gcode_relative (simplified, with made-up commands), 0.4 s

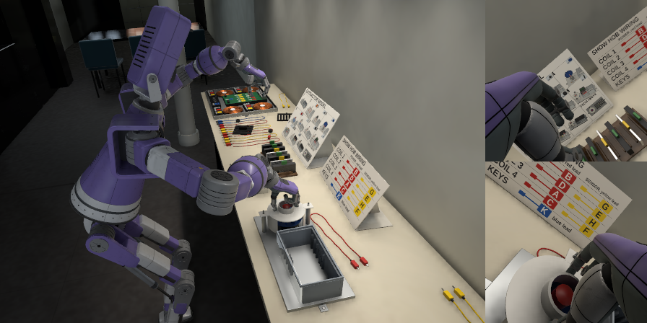R 516 -191 112, 1 1 -100, 100 1 1, 45, tips 15 6 124, 15 88 126, 7 44 67, -10 41 60. L 544 319 367, -1 0 -100, -99 15 1, 38, tips 15 -20 124, 24 -74 125, 6 -73 125, -10 -40 66. Base. Camera 209 -1162 883, 14 86 -49, 98 -20 -6

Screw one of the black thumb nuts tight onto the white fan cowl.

T1 G91 G1 X0.2 Y-2.0 Z17.7 A0.0 B0.0 C0.3 S45.6
T1 M100 (middle) 0.0 -0.7 4.3
T1 M100 (ring) 0.0 0.3 2.9
